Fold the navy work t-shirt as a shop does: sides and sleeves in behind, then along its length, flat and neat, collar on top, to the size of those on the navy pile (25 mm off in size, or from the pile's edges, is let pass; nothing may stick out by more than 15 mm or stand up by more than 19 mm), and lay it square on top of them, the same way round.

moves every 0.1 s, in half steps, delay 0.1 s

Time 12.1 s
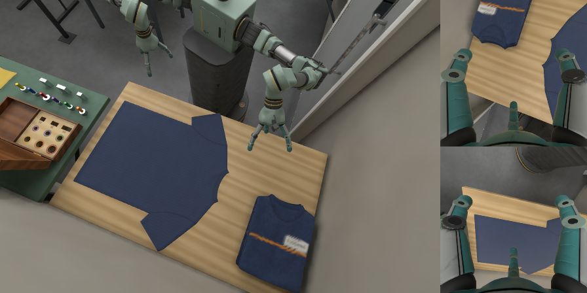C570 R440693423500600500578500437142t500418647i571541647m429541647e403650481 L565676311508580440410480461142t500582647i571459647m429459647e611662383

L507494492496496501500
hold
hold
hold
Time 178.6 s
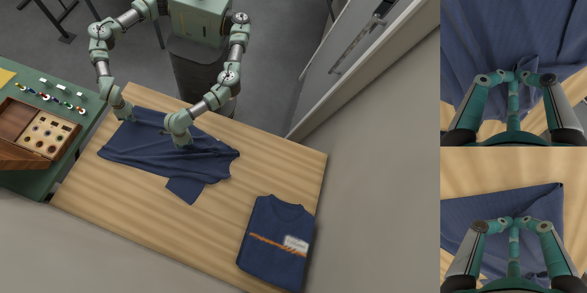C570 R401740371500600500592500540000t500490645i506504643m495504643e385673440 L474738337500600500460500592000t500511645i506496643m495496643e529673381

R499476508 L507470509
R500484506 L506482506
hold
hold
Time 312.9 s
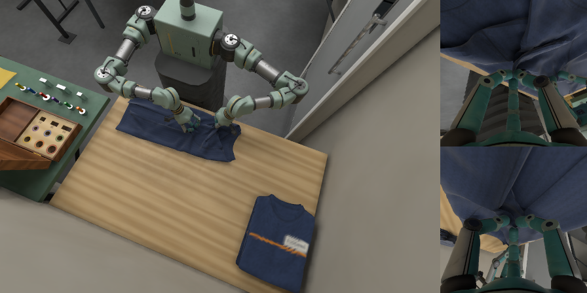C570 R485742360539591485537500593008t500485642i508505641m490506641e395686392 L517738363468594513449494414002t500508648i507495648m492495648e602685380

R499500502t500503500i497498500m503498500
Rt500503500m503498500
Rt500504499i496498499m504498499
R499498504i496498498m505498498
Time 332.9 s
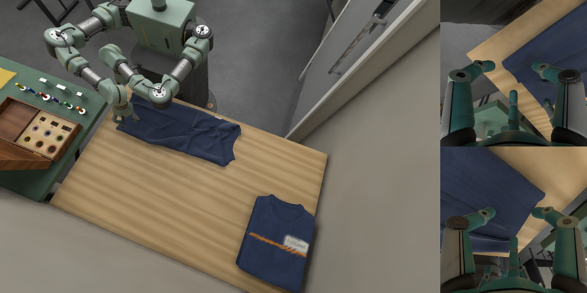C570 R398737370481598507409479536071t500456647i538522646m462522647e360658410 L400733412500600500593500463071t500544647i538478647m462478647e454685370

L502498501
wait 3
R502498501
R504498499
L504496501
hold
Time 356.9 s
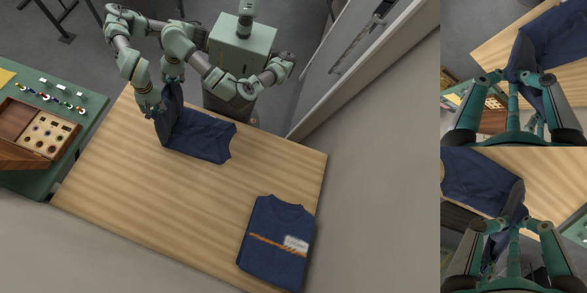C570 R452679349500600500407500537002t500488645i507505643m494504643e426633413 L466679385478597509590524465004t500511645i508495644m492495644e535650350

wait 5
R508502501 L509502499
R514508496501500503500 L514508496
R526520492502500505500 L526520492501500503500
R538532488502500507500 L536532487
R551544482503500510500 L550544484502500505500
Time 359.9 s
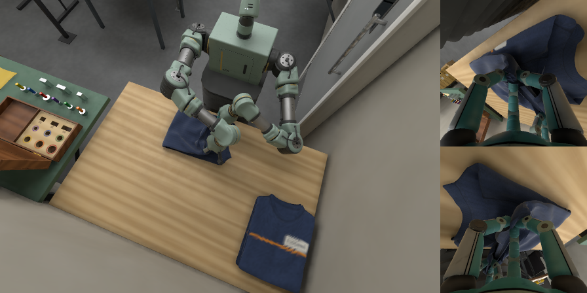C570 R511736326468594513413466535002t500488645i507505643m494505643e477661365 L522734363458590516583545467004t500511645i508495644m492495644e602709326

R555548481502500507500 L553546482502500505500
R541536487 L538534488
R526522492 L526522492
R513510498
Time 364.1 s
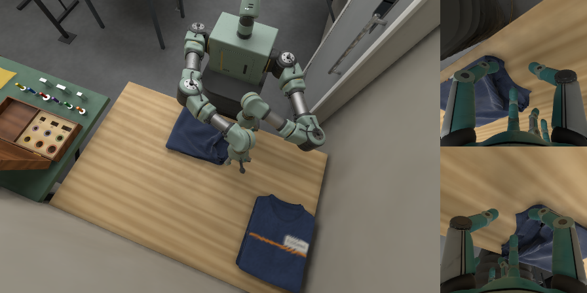C570 R537730313500600500407500537060t500462647i533519647m467519646e487666363 L549730352500600500593500464059t500538647i533481647m468481647e610686323

hold
R494498504 L495498502 B500501502
R487498506 L490498503500502500500 B500502504
R481498506500502500500 L486498504500504500500 B500503506
R474498508500504500500 L479496505 B500503508
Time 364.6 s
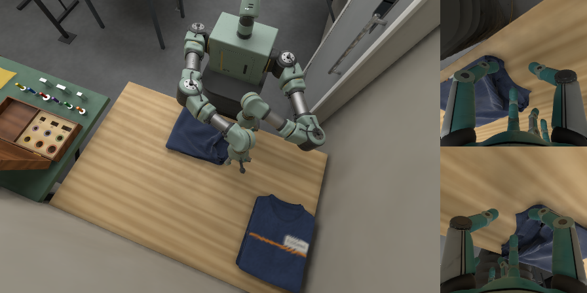C570 R537730313500600500407500536060t500462647i533519647m467519646e487666362 L549730352500600500593500464059t500538647i533481647m468481647e611686324

R468498508500506500500e468512501 L472496507498506499500 B500504511
R459496509500506500500e461508503 L468496508498506499500 B500505513
R454498511500506500500 L463498508500508500500 B500507515
R449496512500508500500 L461498508500508500500 B500507517
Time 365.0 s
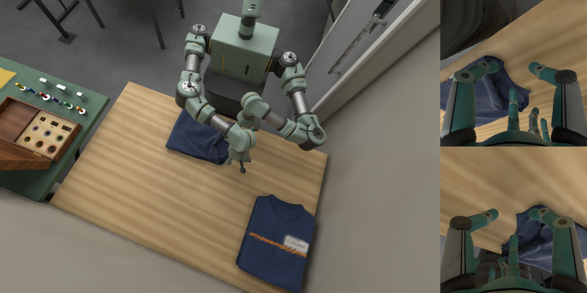C570 R538730313500600500407500536060t500462647i533519647m467519646e485666360 L549730352500600500593500464059t500538647i533481647m468481647e611685324

R445496513500508500500 L457498508500508500500 B500508518
R438496514500510500500 L451498508500510500500 B500508520
R431496514500510500500 L445498511500510500500 B500509521
R429498516500512500500 L444498510500510500500 B500509523
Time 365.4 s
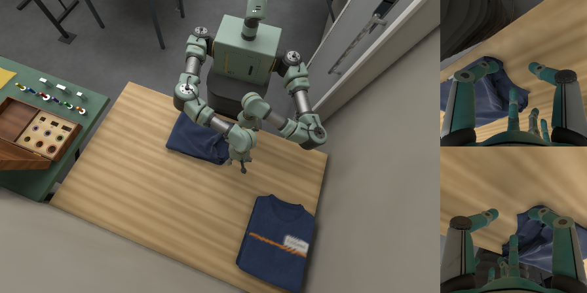C570 R538730313500600500407500536060t500462647i533519647m467519646e483666356 L550730352500600500593500464059t500538647i533481647m468481647e612685325

R427498515500512500500 L441496511500510500500 B499510523
R425498516500512500500 L441496511499512502500 B499510524
R422498517500512500500 L438496512499512502500 B500511525
R420496517500512500500 L438498512499514502500 B500511525
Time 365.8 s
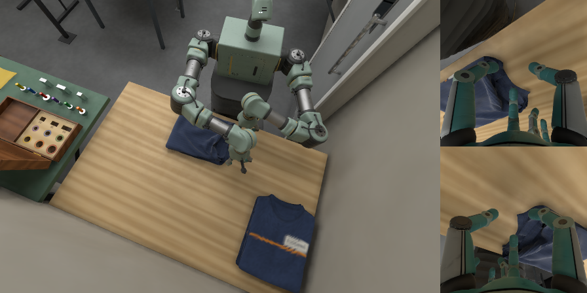C570 R539730313500600500407500536060t500462647i533519647m467519646e480665353 L550730352500600500593500464059t500538647i533481647m468481647e613684328

R421498515500512500500 L437500510500512500500 B500511525
R421498515500512500500 L437498510500512500500 B500510525
R422498517500512500500 L439498511500512500500 B500510525
R423498515502512501500 L439498511500512500500 B499510524
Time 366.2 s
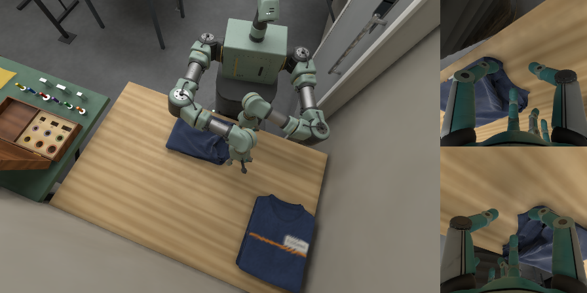C570 R539730313500600499407500536060t500462647i533519647m467519646e479665350 L550730352500600500593500464059t500538647i533481647m468481647e615683330

R426498517502512501500 L442498509500512500500 B499510523
R431496516502510501500 L444496510497512501500 B500510523
R433498515500510500500 L448496509497510501500 B500509522
R437498512500510500500 L451498508499510502500 B500508520
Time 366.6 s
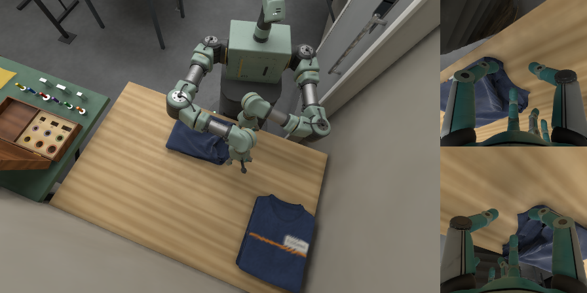C570 R539730313500600500407500536060t500462647i533519647m467519646e478665348 L550730352500600500593500464059t500538647i533481647m468481647e616682333

R441498511500510500500 L455498508500508500500 B500507518
R447496511500508500500 L459498509500508500500 B500507516
R454496510500508500500 L463498508500508500500 B500506515
R461496510 L468498506 B500506513
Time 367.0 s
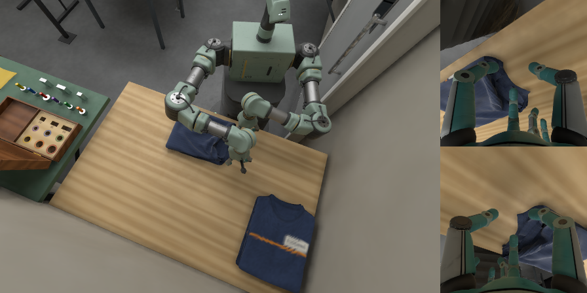C570 R538730313500600500407500536060t500462647i533519647m467519646e477665347 L550730352501600500593500464059t500538647i533481647m468481647e616681336

R468498508500506500500 L475498506500506500500 B500505511
R472498507 L479498505 B500504508
R481498506 L485498505 B500502506
R486498504499502502500 L490498503499502502500
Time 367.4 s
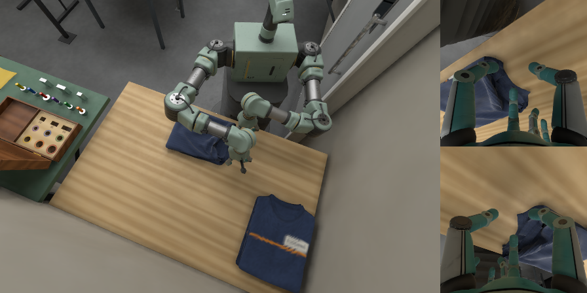C570 R538730313501600500407501536060t500462647i533519647m467519646e476665346 L550730352501600500593500464059t500538647i533481647m468481647e617681338

L495498502
hold
hold
hold
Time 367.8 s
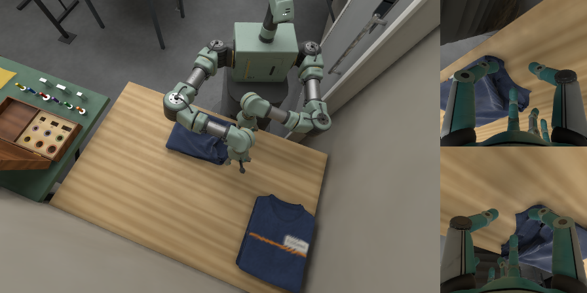C570 R537730313500600500407500536060t500462647i533519647m467519646e476665347 L549730352500600500593500464059t500538647i533481647m468481647e616681338

hold
R501498503
Re501500496 L501500503e503500499
Le503500499
Re502492494 Le504494499
Re502490494 Le504494499
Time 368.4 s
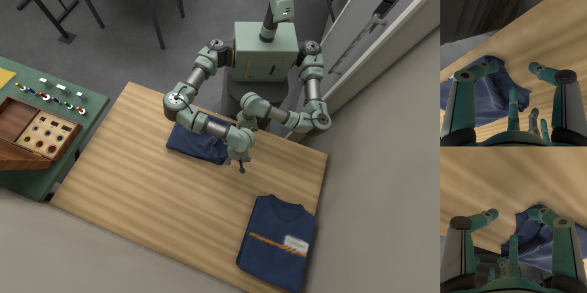C570 R537730313500600500407500536060t500462647i533519647m467519646e475664346 L549730352500600500593500464059t500538647i533481647m468481647e616681338

R501500503e502488494 Le504490499
Re503486492 Le504490501
Re503484492 Le504488501
Re503482492 Le506486502
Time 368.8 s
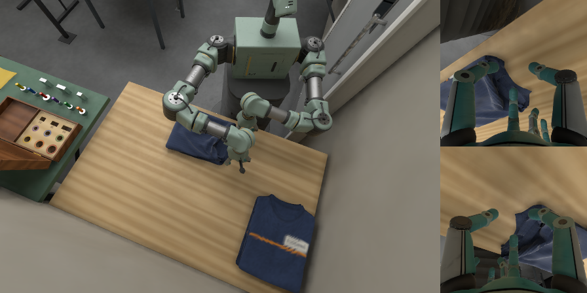C570 R537730313500600500407500536060t500462647i533519647m467519646e475661345 L549730352500600500593500464059t500538647i533481647m468481647e617679338

Re505484493 Le506486502
Re505486493 Le505488504
Re504486495 Le505488504
Re504484495 L502496501e505486504
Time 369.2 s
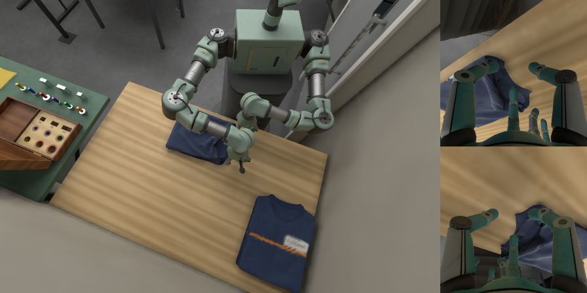C570 R537730313500600500407500536060t500462647i533519647m467519646e476658345 L549730352500600500593500464059t500538647i533481647m468481647e617676338

R501496503e506484496 Le505486504
Re506488496 Le505488504
Re505490498 Le503490503
Re505494498 L501496503e503492503
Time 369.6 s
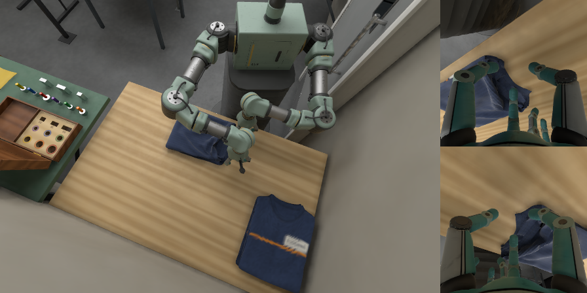C570 R537730313500600500407500536060t500462647i533519647m467519646e476655344 L549730352500600500593500464059t500538647i533481647m468481647e617674339

R503496503
hold
hold
hold
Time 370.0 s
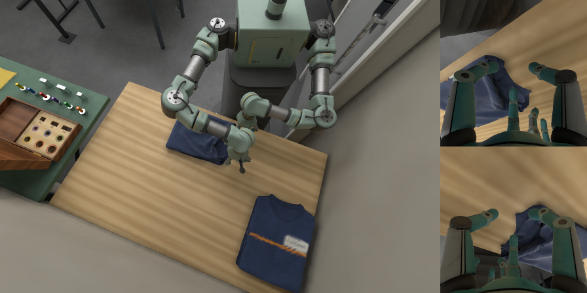C570 R537730313500600500407500536060t500462647i533519647m467519646e476655344 L549730352500600500593500464059t500538647i533481647m468481647e617673339

hold
R499496502 L503496503499504502500
R496494505501500503500 L502496505497508501500
R491492507502500505500 L504498506494516504500
R488490511503500510500t500501500i499499500m501499500 L506500508492524506500
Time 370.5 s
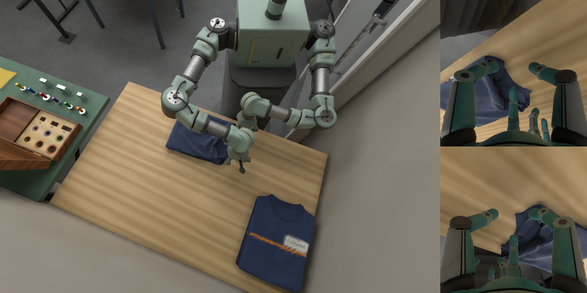C570 R537730314499600500407499536060t500462647i533519647m467519646e476654344 L549730352499600499592500461059t500538647i533481647m468481647e618673339

R485490514504500512500i499500500 L507500511489532507500
R480490516504500512500 L506500513488540509500
R477490517506500513500 L505500515486542510500
R474490519505500515500t500501500i499499500m501499500 L505500515486544510500
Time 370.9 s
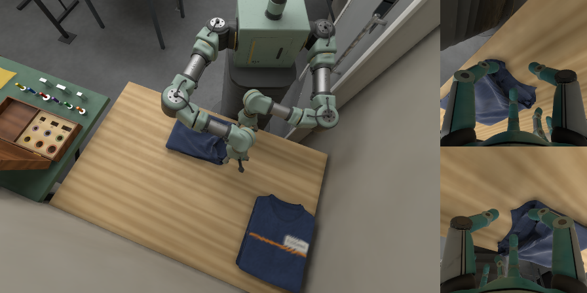C570 R534729316493600502407493536058t500463647i532519647m468518646e476652344 L549730354494600494583501444059t500538647i533481647m468481647e620672339

R476490519505500515500i500499500m501500500 L507500515486544510500
R478492522505500515500i499499500 L506500513486544510500t500501500m499500500
R478492520505500515500 L507502515486544510500
R476494519505500515500t500501500m501499500 L505502515486544510500
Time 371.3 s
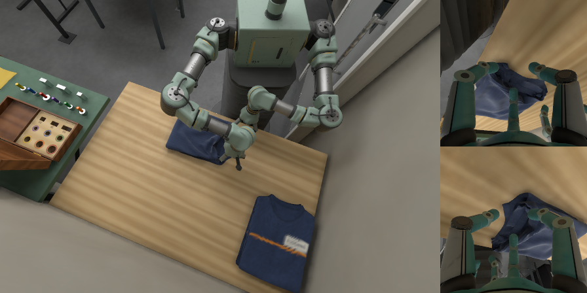C570 R528727319484599506408483536056t500464647i531518647m469518646e477649344 L550731356485598488564500423060t500538647i533481647m467481647e624672339

R476494519505500515500 L508500513488544511500
R476496521505502515500i499500500 L506500513488544511500
R478498522505500515500 L506500513486544510500
R477498524507500517500t500501500 L506502513486544510500
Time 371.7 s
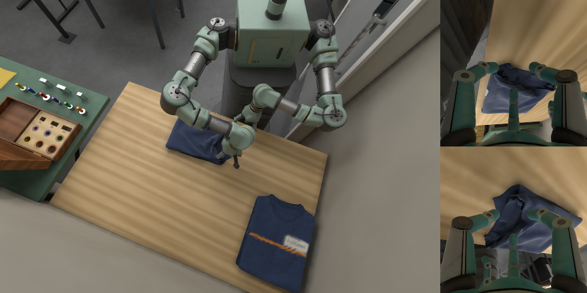C570 R525727322477597509410475536055t500464647i531518647m469517646e477647344 L551731357477596486545497411060t500539647i533481647m467481647e629672339

R477500524506500519500 L506502513486544510500
R477500524508500520500i499499500m501500500 L508502513486544510500i501500500
R478502522508500520500 L507502515486544510500
R478502522508500520500t500501500 L506502513486544510500
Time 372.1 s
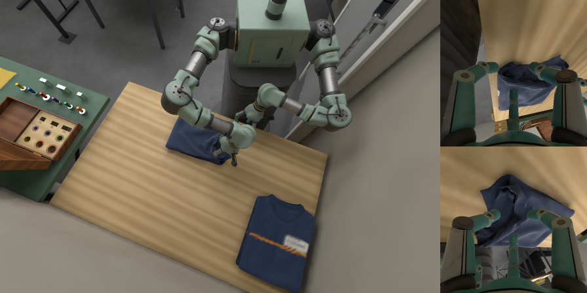C570 R520727326467594513413465534053t500465647i530517646m470517646e480645343 L551732359468593485521491403061t500539647i533481647m467481647e634672339

R475504523506500519500 L506502513488544511500
R475506523506500519500 L506500513488544511500
R474506525506500519500m501499500 L506502513486544510500e538496507
R475506523508500520500 L506502513486542510500
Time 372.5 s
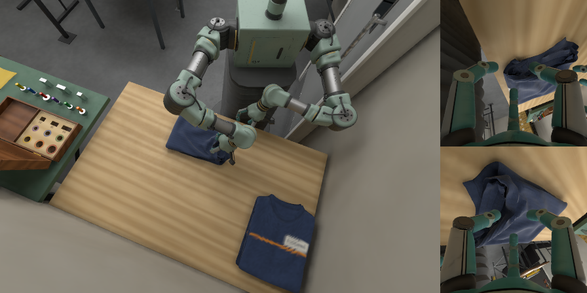C570 R515729330456588517418453532052t500466647i529517646m470517646e483645342 L552733361458590488493484402061t500539647i533481647m467481647e640672340

R478506522507500517500 L505500510487540508500
R480506521505500515500t500501500i499500500 L505500510489534507500
R486506516505500510500 L504500508492526506500
R490504511504500508500 L502500507494518504500
